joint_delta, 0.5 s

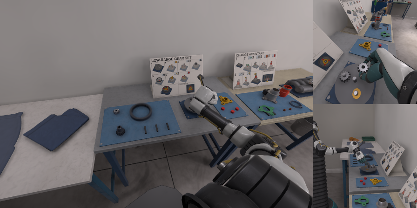R joints -2 54 93 6 -80 130, 411 -652 95, 51 -21 -83, -37 -93 0, 19, tips 15 22 124, 15 68 125, 7 45 63, -10 43 56, -22 41 51. Torso joints 401. Base. Head -33 43. Camera 65 -52 640, 61 -39 -69, -54 -84 0

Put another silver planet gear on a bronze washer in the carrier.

R506491492497501492485t502523494i504477493m500499500r500500500l501499501 B500500500
